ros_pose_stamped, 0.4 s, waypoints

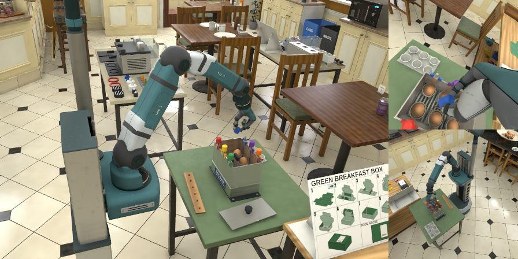R 581 200 282, -29 23 -93, 94 -13 -33, 9, tips 15 29 124, 16 60 125, 7 45 63. Base. Camera -90 -942 1033, 32 80 -51, 94 -34 5
pose: {position: {x: 0.5813, y: 0.1997, z: 0.2819}, orientation: {x: -0.751, y: -0.633, z: 0.039, w: 0.186}}
gripper: {position: 0.0090}
thumb: {thumb_x: 0.0150, thumb_y: 0.0286, thumb_z: 0.1239}
index: {index_x: 0.0156, index_y: 0.0602, index_z: 0.1250}
middle: {middle_x: 0.0067, middle_y: 0.0451, middle_z: 0.0635}
base: {forward: 0.0000, left: 0.0000, turn_left: 0.000}

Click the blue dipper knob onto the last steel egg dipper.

pose: {position: {x: 0.6238, y: 0.2294, z: 0.2926}, orientation: {x: -0.602, y: -0.797, z: 0.026, w: 0.049}}
gripper: {position: 0.0000}
thumb: {thumb_x: 0.0202, thumb_y: 0.0676, thumb_z: 0.1058}
index: {index_x: 0.0234, index_y: 0.0260, index_z: 0.1057}
middle: {middle_x: 0.0066, middle_y: 0.0451, middle_z: 0.0634}
base: {forward: 0.0002, left: 0.0000, turn_left: 0.000}
